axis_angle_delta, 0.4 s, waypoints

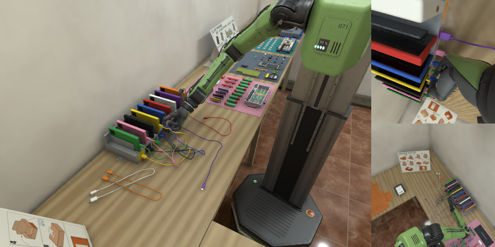R 425 -498 91, 98 -19 5, 5 -1 -100, 4, tips 19 34 106, 18 60 108, 7 46 62, -10 43 55. Base. Camera 978 149 789, -58 -52 -63, -66 75 -2

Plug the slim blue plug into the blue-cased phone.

position: -0.1 0.0 0.0; rotation: 0.51 0.84 0.21 1.0; gripper: 0.0; thumb: -0.1 0.4 -0.2; index: 0.1 -0.5 -0.2; middle: 0.0 -0.2 0.6; ring: 0.0 -0.2 0.5
base: 0.0 0.0 0.0
